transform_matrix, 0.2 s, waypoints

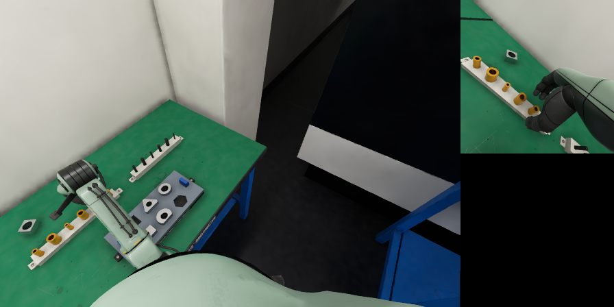R 620 290 79, 0 -2 -100, 79 62 -1, 56, tips 20 19 149, 30 93 150, 8 94 150, -13 48 80. Base. Camera 100 -31 772, 58 -26 -77, -41 -91 0
matrix: -0.618 0.786 -0.003 0.620 0.786 0.618 -0.017 0.290 -0.012 -0.013 -1.000 0.079; gripper: 0.056; thumb: 0.020 0.019 0.149; index: 0.030 0.093 0.150; middle: 0.008 0.094 0.150; ring: -0.013 0.048 0.080
base: 0.000 0.000 0.000

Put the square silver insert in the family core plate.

matrix: -0.792 0.611 -0.005 0.633 0.611 0.792 -0.004 0.388 0.001 -0.006 -1.000 0.077; ring: -0.014 0.048 0.080
